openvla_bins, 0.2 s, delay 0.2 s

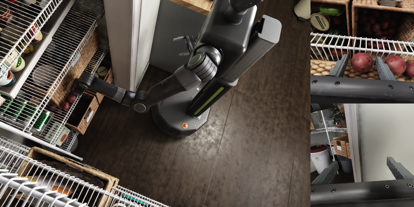R 155 -390 1431, -96 24 -14, -27 -93 27, 110. L -446 -87 1195, -53 13 84, -36 86 -36, 62. Camera 1930, 13 -34 -93

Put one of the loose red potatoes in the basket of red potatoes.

128 128 128 128 128 128 255 128 128 128 128 128 128 135
